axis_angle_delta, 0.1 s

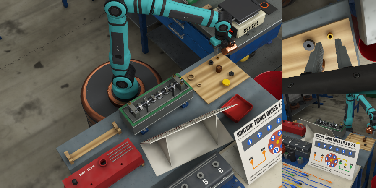R 472 400 68, 0 0 -100, 15 99 0, 24. Camera 1324 -681 1553, -49 31 -81, 61 79 -7

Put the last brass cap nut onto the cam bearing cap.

position: 0.0 0.4 -1.6; rotation: 0.07 0.00 1.00 6.0
